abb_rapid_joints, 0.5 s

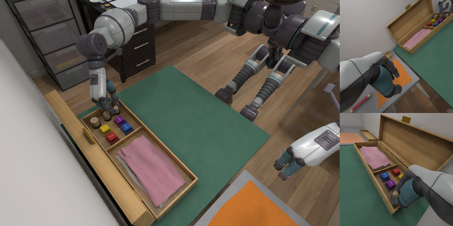R joints 131 42 -85 70 108 -64 -5, 936 -203 49, -22 20 -95, 82 57 -6, 3, tips 21 41 153, 24 75 155, 9 55 83. L joints 129 77 -69 113 83 -76 25, 715 401 153, -1 0 -100, -98 21 1, 26, tips 21 -35 153, 30 -81 155, 6 -82 155. Torso joints 208. Base. Camera 1132 333 675, -43 -45 -78, -74 68 2
T_ROB_R: MoveAbsJ [130.7,42.1,-84.9,70.0,108.2,-63.9,-4.7], vmax, fine, tool0;
T_ROB_R: g_MoveTo 3.5;
T_ROB_R: Set_thumb [21.5,41.2,153.4];
T_ROB_R: Set_index [24.0,75.4,155.2];
T_ROB_R: Set_middle [9.0,54.8,83.3];
T_ROB_L: MoveAbsJ [129.5,77.0,-68.6,113.1,83.2,-75.9,24.8], vmax, fine, tool0;
T_ROB_L: g_MoveTo 26.4;
T_ROB_L: Set_thumb [21.2,-34.6,153.1];
T_ROB_L: Set_index [29.7,-81.1,154.9];
T_ROB_L: Set_middle [5.8,-81.8,154.7];
Set_torso [207.7];
Set_base [0.0,0.0,0.0];

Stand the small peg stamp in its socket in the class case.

T_ROB_R: MoveAbsJ [130.4,42.0,-85.0,70.0,108.2,-63.6,-4.9], vmax, fine, tool0;
T_ROB_R: g_MoveTo 0.0;
T_ROB_R: Set_thumb [22.5,43.2,152.4];
T_ROB_R: Set_index [24.0,72.4,154.2];
T_ROB_R: Set_middle [8.9,54.4,83.6];
T_ROB_L: Set_thumb [21.3,-34.8,153.3];
T_ROB_L: Set_index [29.9,-81.7,154.9];
Set_base [0.1,0.1,0.0];
